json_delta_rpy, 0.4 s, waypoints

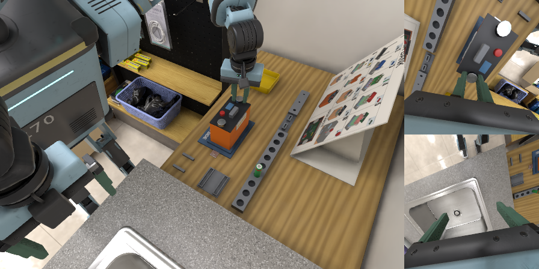R 461 -101 328, 0 0 -100, 0 100 0, 110. L 401 418 128, 0 0 -100, -92 -40 0, 23. Base. Camera 701 -58 692, -42 42 -80, 76 65 -6

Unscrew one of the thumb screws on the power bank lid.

{"right": {"position": {"x": -0.1, "y": 0.1, "z": 0.0}}, "left": {"position": {"x": -0.1, "y": 0.0, "z": 0.0}, "rotation": {"roll": 0.0, "pitch": -0.5, "yaw": 0.7}, "grip": 0.35}}
